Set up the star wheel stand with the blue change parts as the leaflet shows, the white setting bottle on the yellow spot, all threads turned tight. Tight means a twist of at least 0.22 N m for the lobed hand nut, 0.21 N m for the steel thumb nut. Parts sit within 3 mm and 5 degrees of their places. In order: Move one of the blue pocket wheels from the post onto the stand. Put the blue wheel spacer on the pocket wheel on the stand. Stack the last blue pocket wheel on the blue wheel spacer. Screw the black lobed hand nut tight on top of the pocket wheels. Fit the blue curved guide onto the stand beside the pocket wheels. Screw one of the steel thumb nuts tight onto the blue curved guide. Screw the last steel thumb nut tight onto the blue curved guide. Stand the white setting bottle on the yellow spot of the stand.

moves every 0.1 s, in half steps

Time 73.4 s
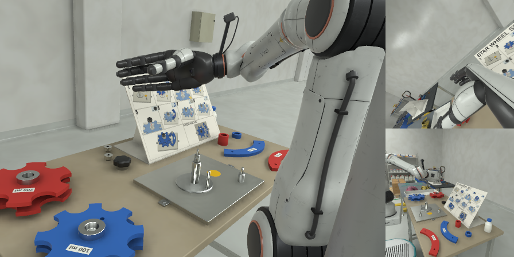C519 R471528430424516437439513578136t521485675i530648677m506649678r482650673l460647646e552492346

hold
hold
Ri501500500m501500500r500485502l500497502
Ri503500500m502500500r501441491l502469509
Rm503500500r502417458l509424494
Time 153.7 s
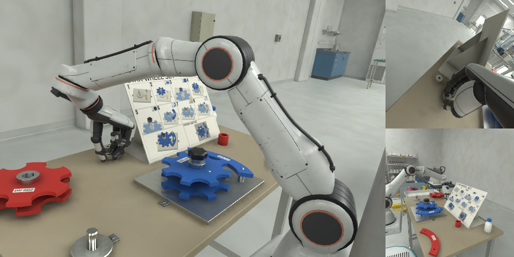C519 R444606471500600501557500582016t522547676i534587678m508582677r486558585l470558576e521515402

R504488501r500501496l500501497
R501472498
R486454492500494500500r500501497l500501497
R475442487500488500500
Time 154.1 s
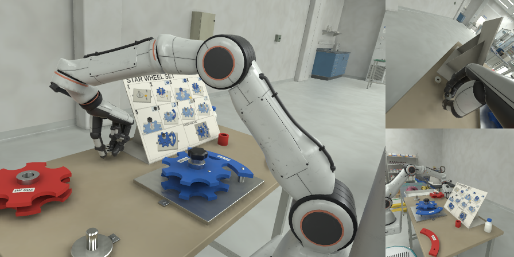C519 R442601470500600501556500583016t522547676i534587678m508582677r486558581l469559573e521515401

R487438480500486500500r499502499
R507438473500484500500
R541440466500478500500
R568446463499472502500
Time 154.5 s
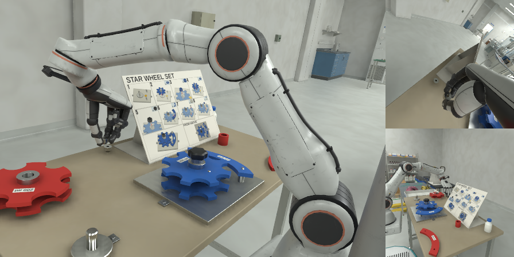C519 R444588465501600501544499590016t522547676i534587678m508582677r486560580l469560572e529508396

R585456470499468502500
R592468476500468500500
R598476482501466498500t502527491r500501499
R605482489501462498500
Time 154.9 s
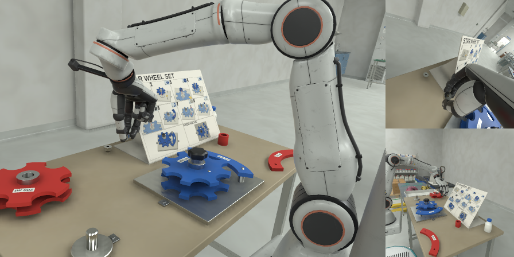C519 R463581459499600501520499598016t522547676i534586678m508582677r486560580l469560572e555495387

R612488502498460499500
R614492515498460499500
R617498528500458500500
R616508545502460499500
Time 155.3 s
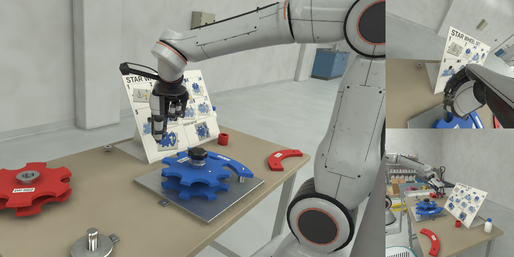C519 R487580462499600500488500599016t521547676i534586678m508582677r486561579l469560572e581492375

R609516555502464499500
R597520556500470500500
R589524552500476500500
R570522538502484499500
